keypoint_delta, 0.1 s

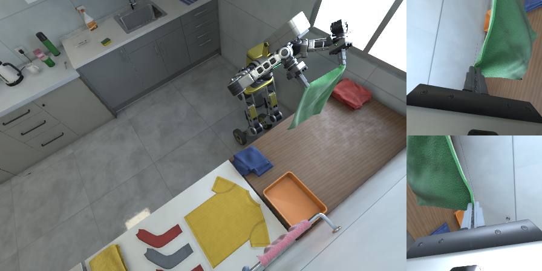R 436 839 759, 55 54 -64, 28 -84 -46, 3. L 662 840 895, 4 49 -87, -28 84 47, 3. Base. Camera 1345, -12 86 50, 99 14 0

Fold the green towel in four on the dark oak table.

R499500499499504503502496498 L499500499502496499500504503 B500500504
